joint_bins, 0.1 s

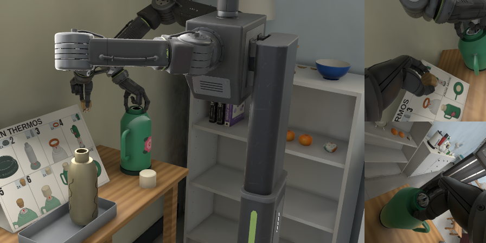R joints 103 14 -132 88 135 -80 -144, 412 -98 247, -1 1 -100, -96 -28 1, 52, tips 13 7 105, 20 72 105, 5 71 105, -8 34 56, -18 33 50. L joints 98 48 -110 116 68 -42 33, 494 98 313, 0 0 -100, -71 71 0, 29, tips 13 -17 105, 20 -59 105, 5 -59 106, -8 -36 47, -18 -35 43. Torso joints 848. Base. Camera -392 1389 828, 36 -87 -35, -92 -40 4

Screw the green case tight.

128 127 128 127 129 127 126 138 128 129 128 127 126 128 128 127 128 128 128 128 128 128 128 128 128 128 128 128 128 128 46 128 128 128 128 128 128 128 128 128 128 128 128 128 128 128 128 128 128 128
